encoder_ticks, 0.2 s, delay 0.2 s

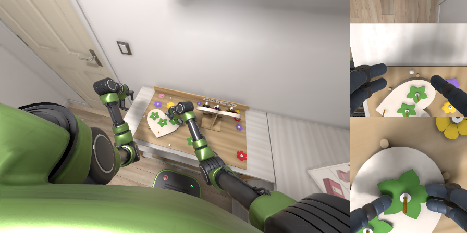R joints -36 19 83 25 -71 139, 506 140 31, 0 0 -100, -26 -97 0, 44, tips 0 -31 129, 12 30 131, -12 31 131. L joints 36 11 119 25 -97 150, 475 448 171, 0 0 -100, 100 -9 0, 61, tips 0 40 139, 12 -39 140, -12 -39 140. Torso joints 621. Base. Camera 99 21 811, 49 14 -86, 28 -96 0
1642,2263,2995,2337,1241,3631,44,0,-31,129,12,30,131,-12,31,131,2456,2178,3401,2334,945,3752,61,0,40,139,12,-39,140,-12,-39,140,621,0,0,2048

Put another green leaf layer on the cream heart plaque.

1642,2265,3000,2337,1235,3633,48,0,-34,134,12,33,136,-12,34,136,2456,2178,3401,2334,945,3752,61,0,40,139,12,-39,140,-12,-39,140,621,0,0,2048
